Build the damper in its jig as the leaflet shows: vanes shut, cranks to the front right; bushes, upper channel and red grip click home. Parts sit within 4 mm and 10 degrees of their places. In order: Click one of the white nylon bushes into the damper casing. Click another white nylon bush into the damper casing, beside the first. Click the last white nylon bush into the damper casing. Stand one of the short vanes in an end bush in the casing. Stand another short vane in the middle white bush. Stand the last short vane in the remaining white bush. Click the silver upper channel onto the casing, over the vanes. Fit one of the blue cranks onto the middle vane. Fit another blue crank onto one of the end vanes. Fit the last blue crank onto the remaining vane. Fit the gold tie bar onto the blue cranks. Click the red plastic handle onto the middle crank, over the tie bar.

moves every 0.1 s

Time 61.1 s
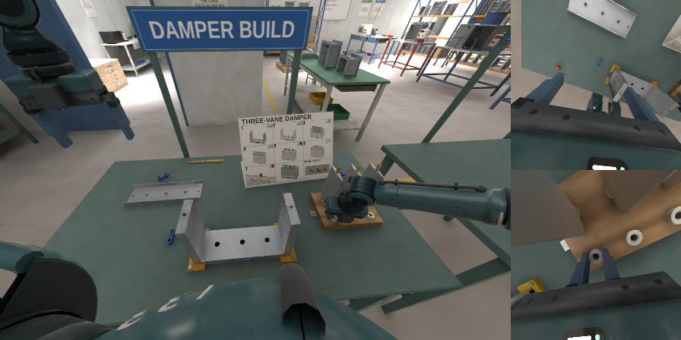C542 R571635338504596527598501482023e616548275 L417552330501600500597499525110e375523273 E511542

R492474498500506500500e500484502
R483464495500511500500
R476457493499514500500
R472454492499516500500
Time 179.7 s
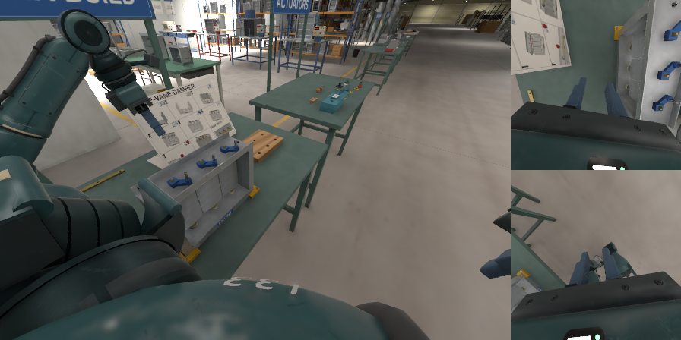C542 R572553264520597513548502412025e621512213 L433562357518597515563501422035e388553300 E536542

R543479481500483498500e508510442 L450529504499496504500e486496466
R544483479500483498500e505517444 L449528504499496504500e487490467
R544487478500483498500e503524448 L450528504498495504500e490484471
R544490477500482499500 L450527504498495504500e492482475
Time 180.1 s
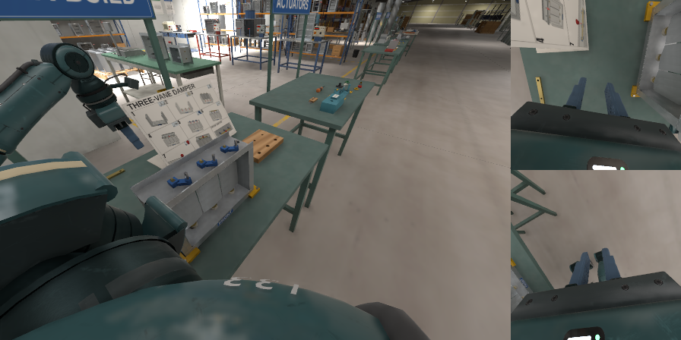C542 R590545255519596519568501426025e624519189 L412574359512598514567502426035e383549286 E536542

R544494476500482499500 L450527504498496503500e495487482
R545496474501483498500 L450527504498496503500e498496490
R544497474501483498500 L450528504498496504500
R543498474500483499500 L451528504498496504500
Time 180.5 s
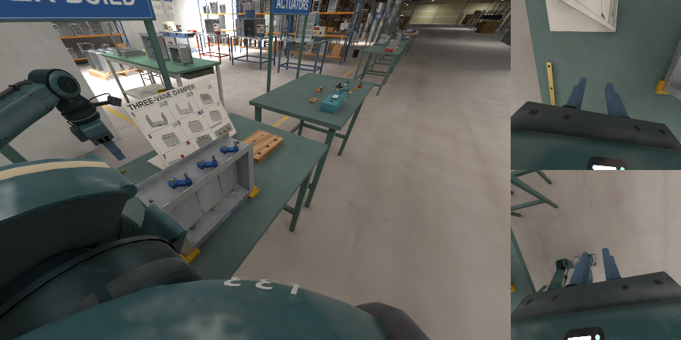C542 R609544244515596525584501446025e620531169 L390586361507599511571503430035e381547281 E536542

R542500474500483499500 L451528504498496503500
R540501475501484499500 L451527506498495503500
R535502479501485499500 L451527507498495503500
R524504485500489499500 L452527508498496503500
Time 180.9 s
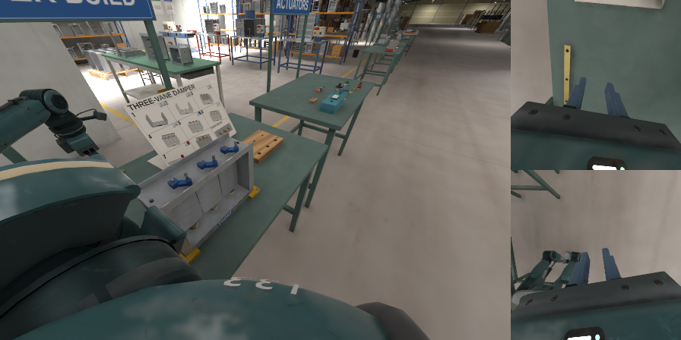C542 R626544233509595529594501466025e615538158 L369597363502600508576504435035e382546285 E536542

R515504491500494499500 L453527509498496503500
R506503496500497499500 L458528508498496503500
R502501499 L465528507498497503500
L479523506499498502500
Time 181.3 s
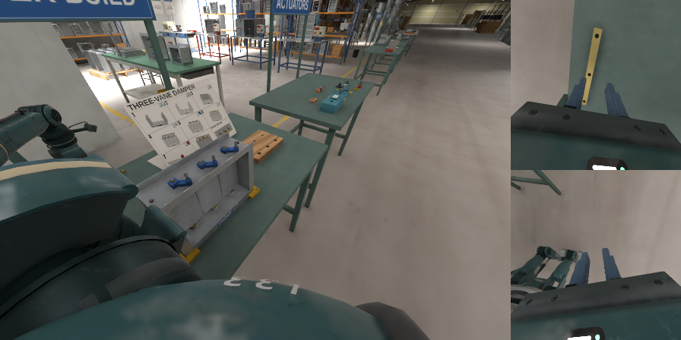C542 R630545231508595530596500472025e614539156 L351609366498600505579505439035e386546296 E536542

R500500501 L491516504
L499508502
hold
L501500501
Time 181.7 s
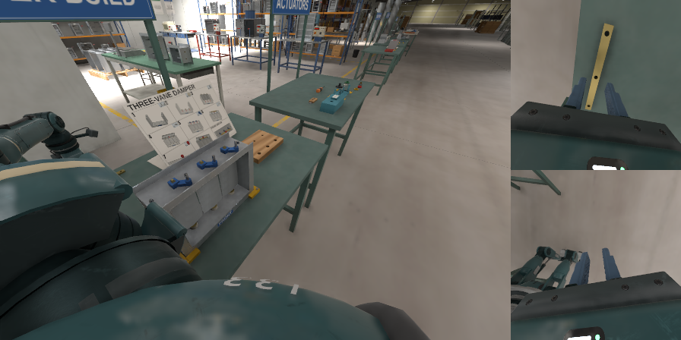C542 R630545231509595530596500472025e614539156 L349613367497600505579505439035e387546300 E536542

L500500500
L500501500
L500507500
L500512501499500499500
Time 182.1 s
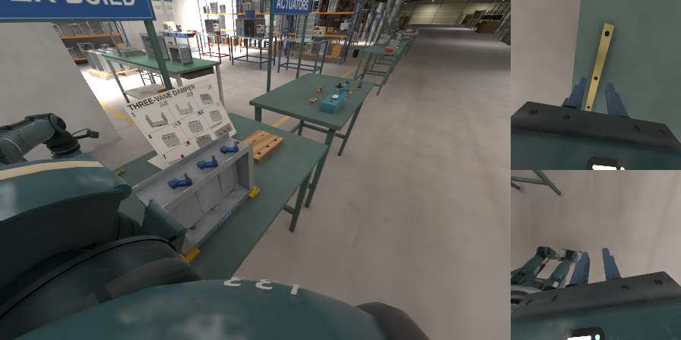C542 R630545231509595530596500472025e614539156 L348615367497600505580505440035e387547300 E536542

L499516501
L500518501
L500518500
L500514501
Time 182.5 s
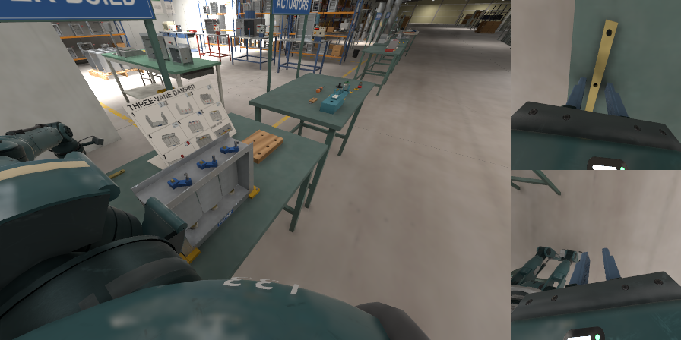C542 R630545231509595530596500472025e614539156 L348623367498600504580504439035e389548304 E536542

L500507501
L500502500
hold
L500501500500500500465
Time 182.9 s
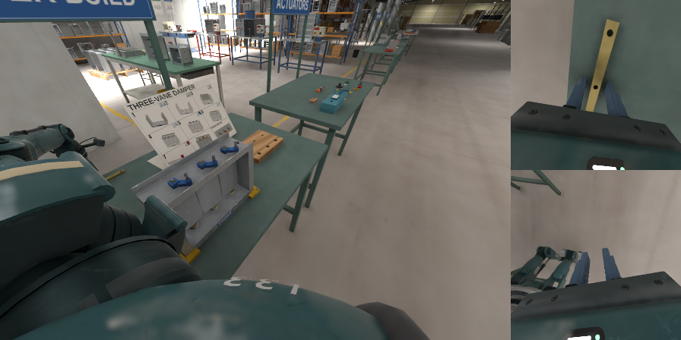C542 R630545231509595530596500472025e614539156 L348624367498600504580504440035e390548305 E536542

hold
hold
hold
hold
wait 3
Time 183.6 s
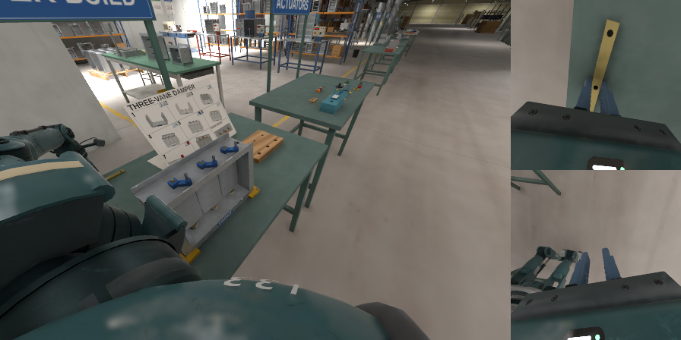C542 R630545231509595530596500472025e614539156 L348624367498600504580504440016e390548305 E536542

L501495499
L504489498e493501487
L515481496
L526475494
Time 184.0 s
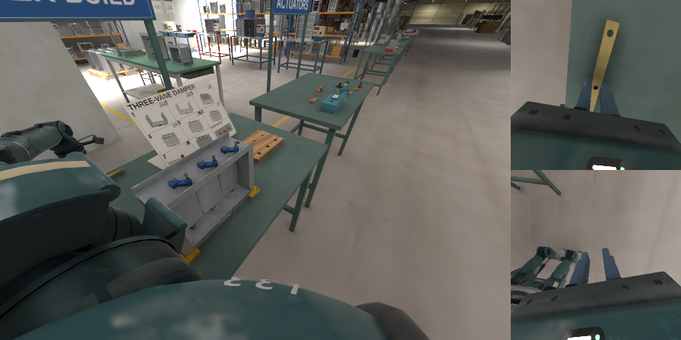C542 R630545231509595530596500472025e614539156 L351620366498600504580504440016e387548299 E536542

L536471491499500500500
L542470489
L546471488
L547472488
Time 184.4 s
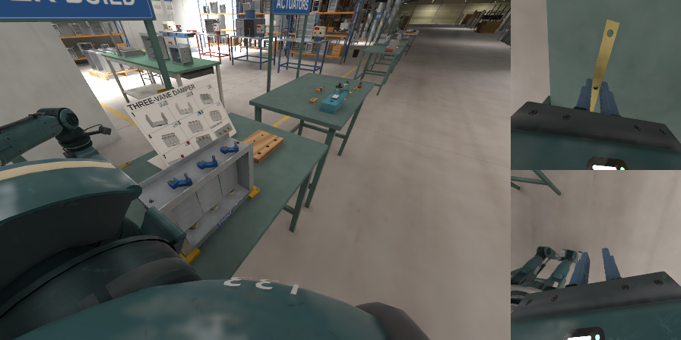C542 R630545231509595530596500472025e614539156 L368607362497600503580504439016e382545286 E536542

L548472488499499498500e496499482
L548472488e498502489
L548472488
L548472489
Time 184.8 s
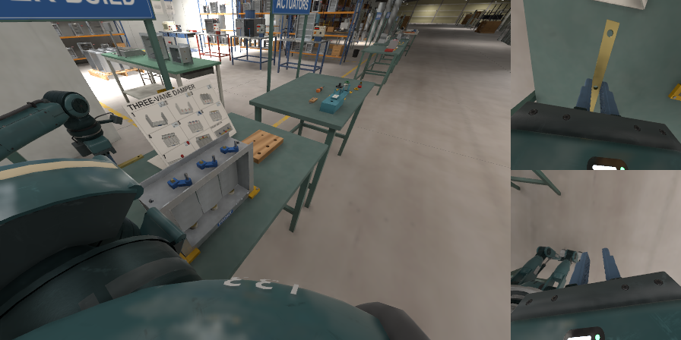C542 R630545231509595530596500472025e614539156 L387595356498600503580503440016e381545280 E536542

L548473489
L548472489
L548471489499500498500e501491509
Re500501500 L548470490e502481511
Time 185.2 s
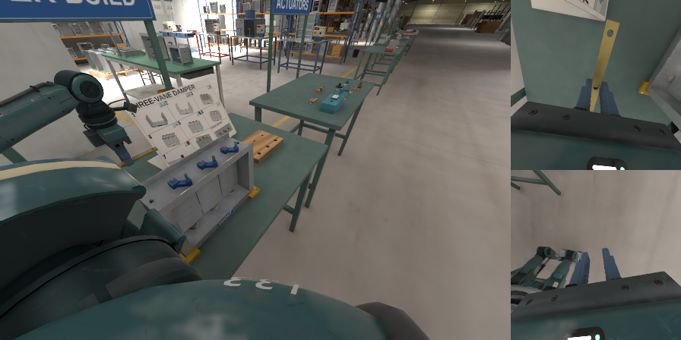C542 R630545231509595530596500472025e614539156 L407583351499600503580503440016e381543281 E536542

L548470490e503476512
L549471490e505474515
L549472489498500498500e507477519
L550473489e508481522
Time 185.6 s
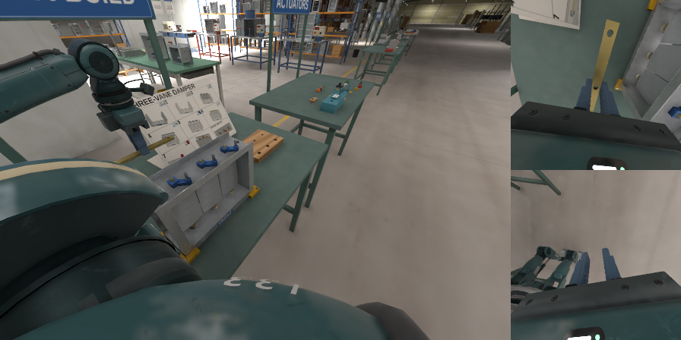C542 R630545231509595530596500472025e614539156 L426570347499600501580501441016e383532287 E536542

L551475489e510483525
L551478489e513485529
L550482489e515492533
L549485489e518502539
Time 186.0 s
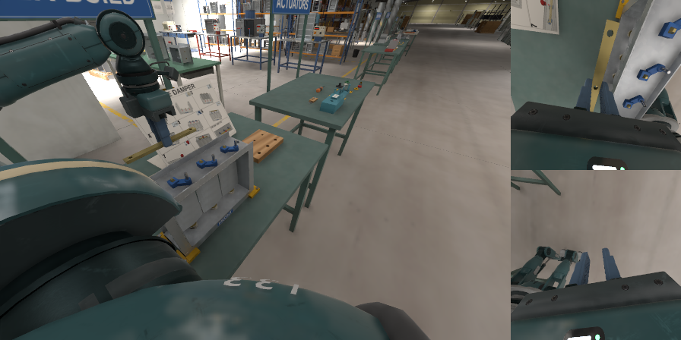C542 R630545231509595530596500472025e614539156 L447561342499600500581501441016e388526299 E536542

L539490491e517513537
L525495494
L515497497e510517520
L512497498500501499500e509509514
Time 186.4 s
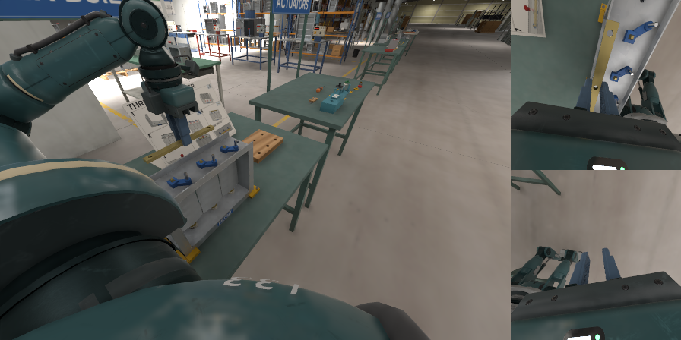C542 R630545231509595530596500472025e614539156 L459558339500600500580500441016e394532312 E536542

L512498497e506502509
L511499497500500499500
L511498497
L512497497
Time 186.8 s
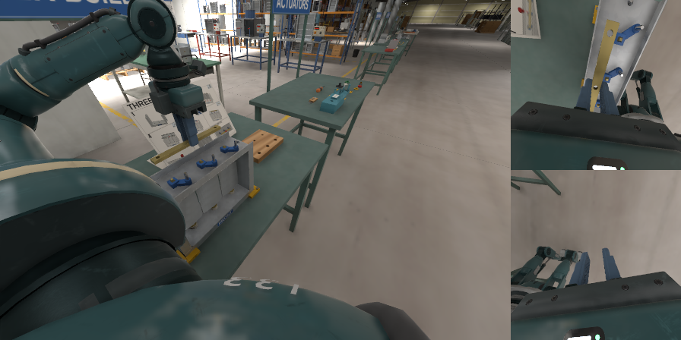C542 R630545231509595530596500472025e614539156 L463558337501600500580499440016e396528313 E536542

L513497497e504465492
L517499497
L525501494
L526505493
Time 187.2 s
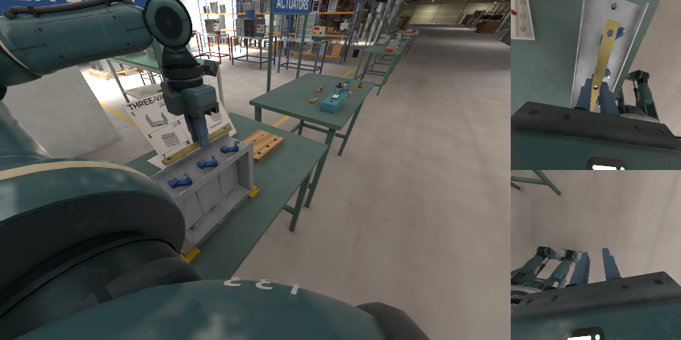C542 R630545231509595530596500472025e614539156 L471558336501600500580499440016e400513311 E536542

L517509495
L507509498
L501505500
hold
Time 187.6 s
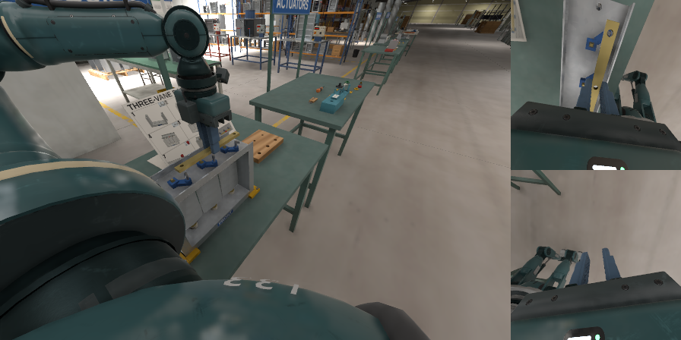C542 R630545231509595530596500472025e614539156 L475561334501600500580499440016e403509312 E536542

hold
L501504500501500501500
L501510500
L501513500
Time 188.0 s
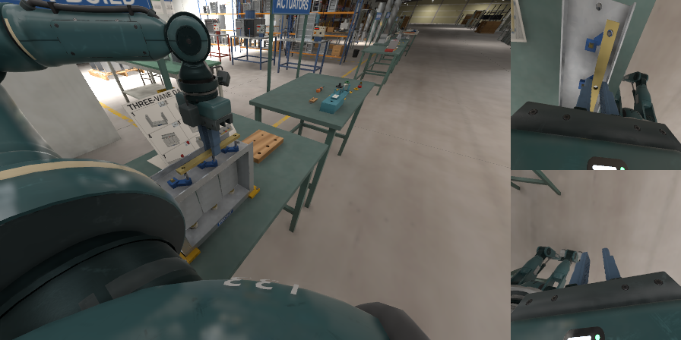C542 R630545231509595530596500472025e614539156 L475563334500600501580500440016e403509313 E536542

L501514500
L500513500
L500511500
hold
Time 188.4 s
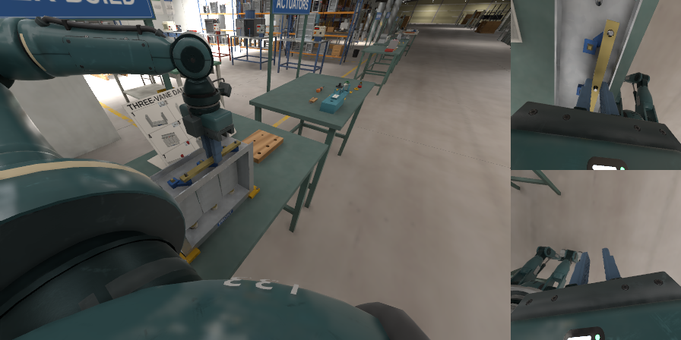C542 R630545231509595530596500472025e614539156 L476569334500600500580500440016e403511314 E536542

hold
L500500500
hold
L500500500500501500510
hold
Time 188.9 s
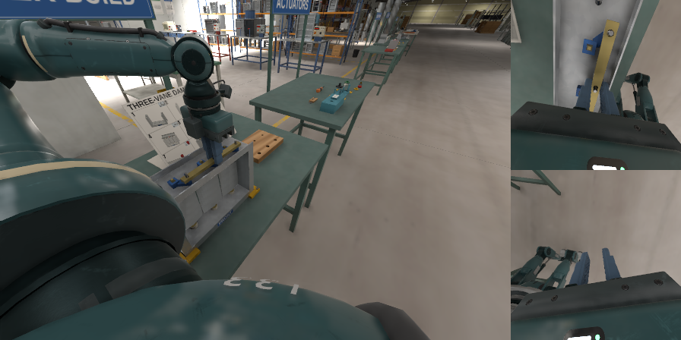C542 R630545231509595530596500472025e614539156 L476569334500600501580500440021e403511314 E536542

L500500500500500500500
hold
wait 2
L500495499
L500488499
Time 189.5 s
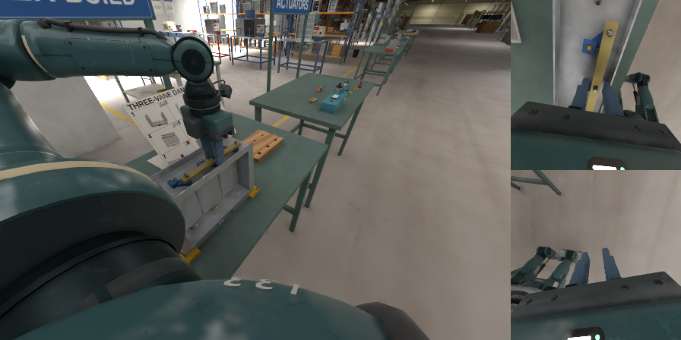C542 R630545231509595530596500472025e614539156 L476569334500600500580500440026e403510314 E536542

L497480498
L493475496
L483471490
L475468486
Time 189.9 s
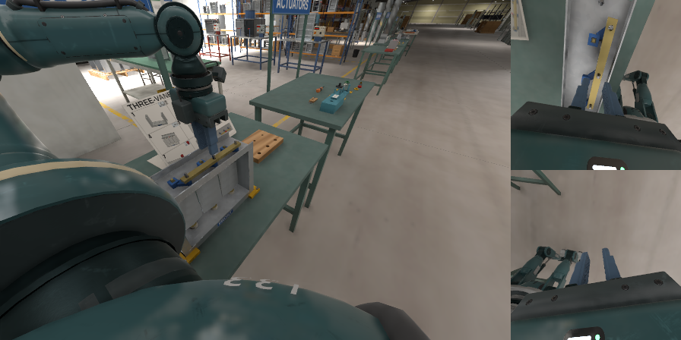C542 R630545231509595530596500472025e614539156 L472559332501600501580500440026e400511311 E536542

L475466486e484509483
L481465489e492486476
L495466496e503467476
L508471503e513463486
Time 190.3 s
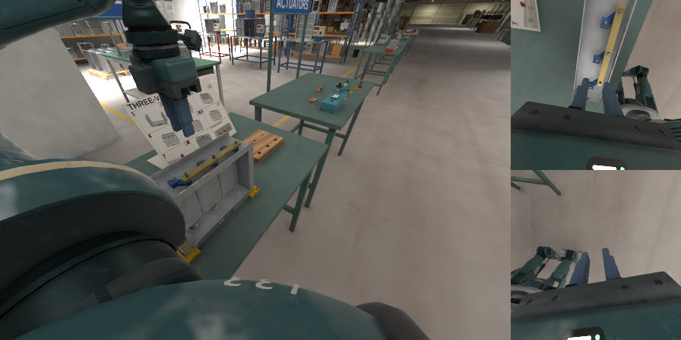C542 R630545231509595530596500472025e614539156 L465544328501600501580500440026e397508302 E536542

L519485511e520467499
L524500515
L522515513
L516524509
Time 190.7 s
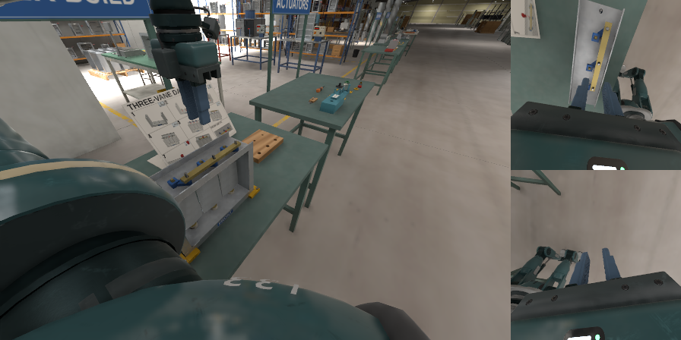C542 R630545231509595530596500472025e614539156 L473543333500600500580500440026e405497304 E536542

L508522505
L503516502
L501508500
hold
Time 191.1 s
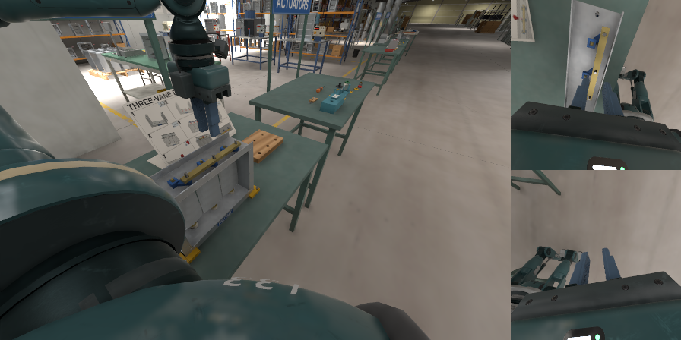C542 R630545231509595530596500472025e614539156 L476550334500600500580500440026e406498306 E536542

hold
hold
B500500502
B500499507
B500498515
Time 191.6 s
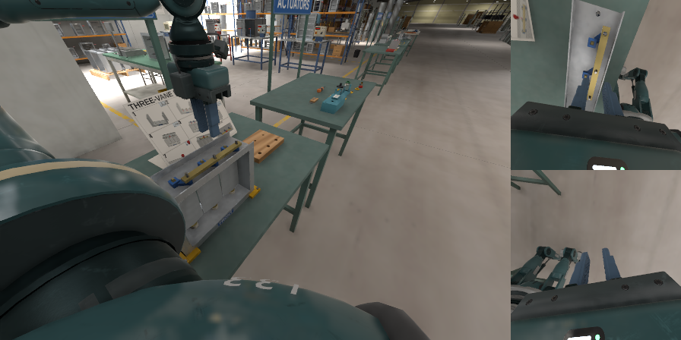C542 R630545231509595530596500472025e614539156 L476550334500600501580500440026e406498306 E536542

B499497524
B498496533
B498494541
B499493547
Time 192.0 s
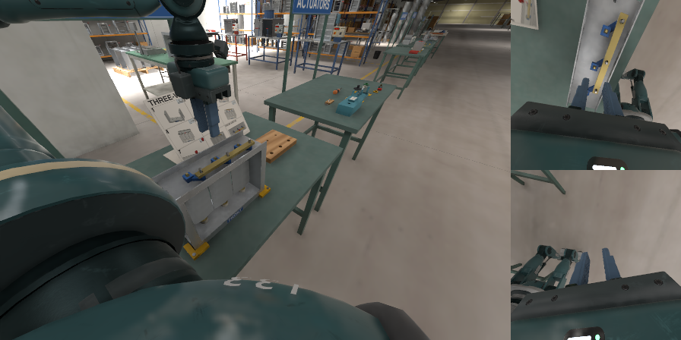C542 R630545231509595530596500472025e614539156 L476550334500600501580500440026e406498306 E536542

B499493554
B498492560
B497491567
B497490572
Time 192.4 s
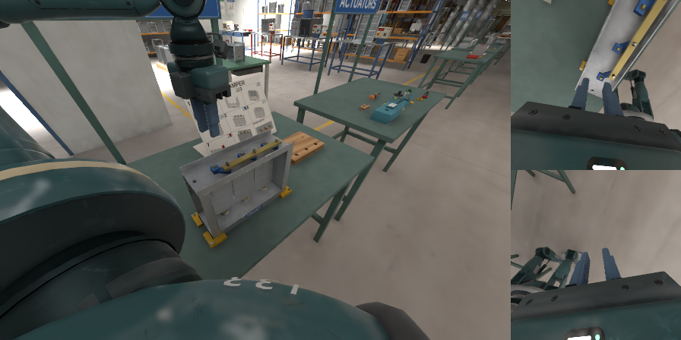C542 R630545231509595530596500472025e614539156 L476550334501600501580500440026e406498306 E536542

B498490576
B498489579
B498489582
L500500500 B498489584
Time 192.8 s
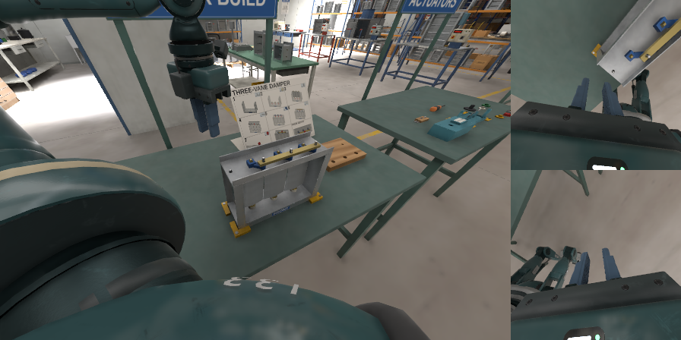C542 R630545231509595530596500472025e614539156 L476550334501600501580500440026e406498306 E536542

B498489585
B497489586
B497489585
B497488584
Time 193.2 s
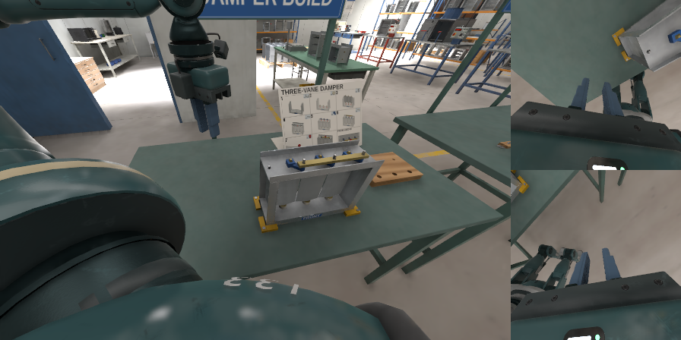C542 R630545231509595530596500472025e614539156 L476550334501600501580500440026e406498306 E536542

B498489582
B498489579
B498490574
B497491570
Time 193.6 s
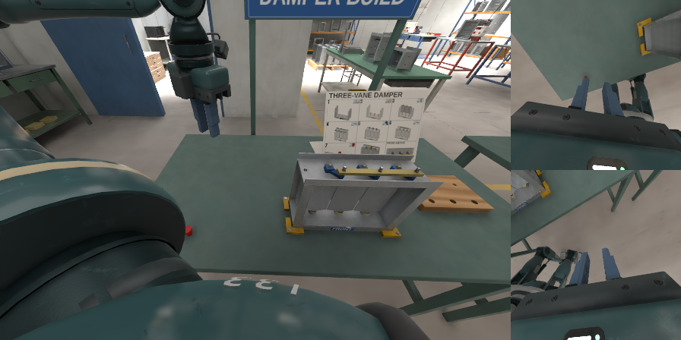C542 R630545231509595530596500472025e614539156 L476550334501600501580500440026e406498306 E536542

B498492565
B498492559
B498493553
B498494546
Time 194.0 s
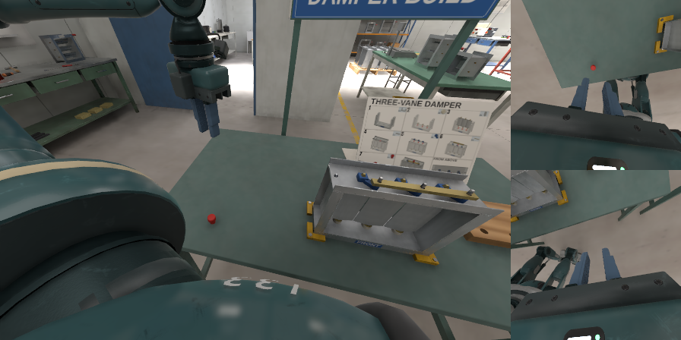C542 R630545231509595530596500472025e614539156 L476550334501600501580500440026e406498306 E536542

B499495538
B499496530
B499497522
B500498514
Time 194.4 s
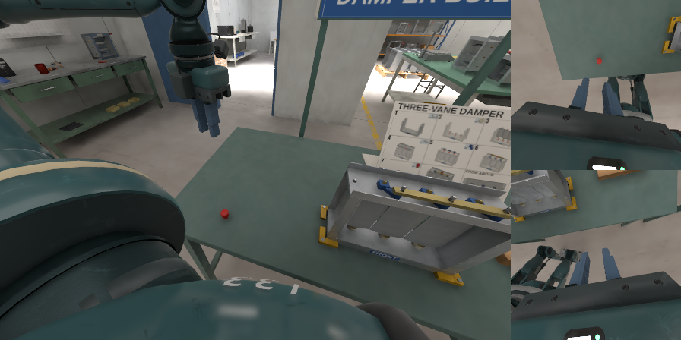C542 R630545231509595530596500472025e614539156 L476550334500600501580500440026e406498306 E536542

hold
hold
hold
hold
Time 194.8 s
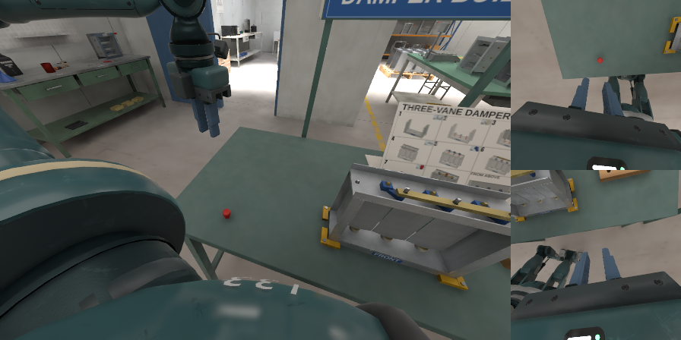C542 R630545231509595530596500472025e614539156 L476550334500600501580500440026e406498306 E536542

hold
hold
E491500
E468500
E434500
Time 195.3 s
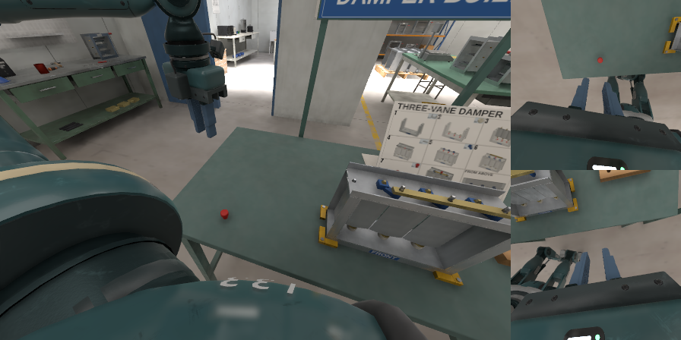C542 R630545236508595530597500476025e617539160 L472550333500600501582500443026e403498303 E534542

E402500
E381500
E377500
E393500
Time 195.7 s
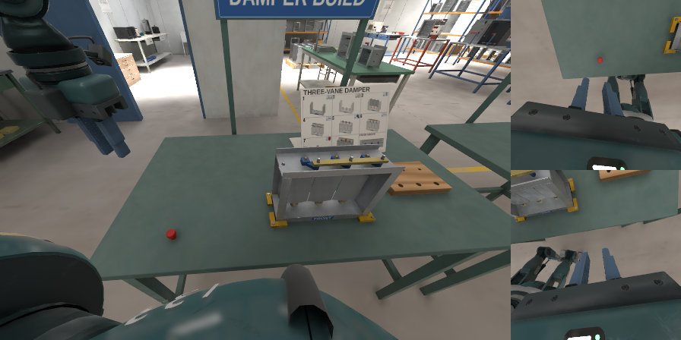C542 R615545290494595530598500520025e635539217 L430550311500600501599500484026e381498254 E509542

E425500
hold
hold
hold
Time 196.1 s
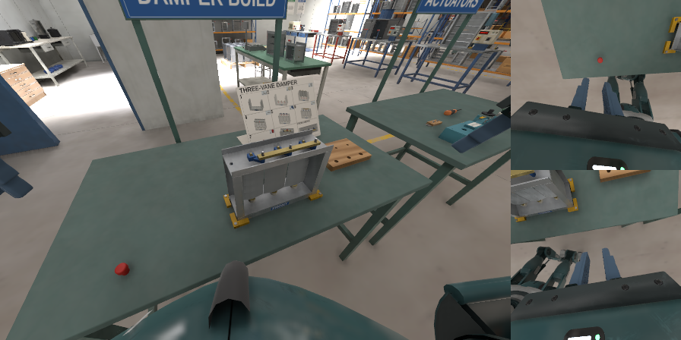C542 R596545317486595528590500544025e634539251 L412550290500600501600500509026e379498223 E494542

hold
hold
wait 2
L500502501501502500500
L500506501501505500500
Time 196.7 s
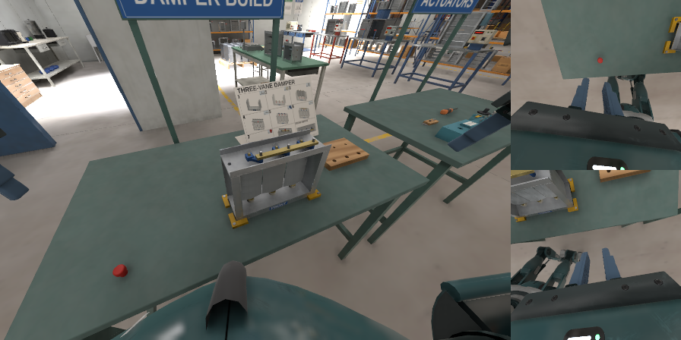C542 R595545318486595528590500544025e634539252 L412550290500600501600500509026e379498222 E494542

L500513502502509500500
L500520503503513500522
L500525503504517500500
L500527504505519500500
